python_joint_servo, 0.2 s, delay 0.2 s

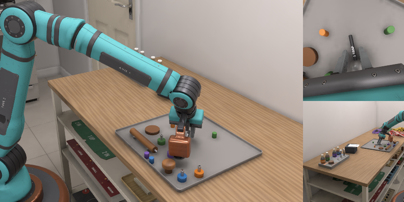R joints 30 14 101 27 66 82, 725 -275 29, 23 36 -91, 84 -55 0, 28. Base. Camera 275 -1255 680, 28 86 -44, 95 -30 0
arm.servo_j([0.524, 0.246, 1.759, 0.480, 1.156, 1.425])
arm.gripper.move(0.028)
base.move(0.000, 0.000, 0.000)

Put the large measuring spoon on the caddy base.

arm.servo_j([0.524, 0.252, 1.769, 0.482, 1.141, 1.417])
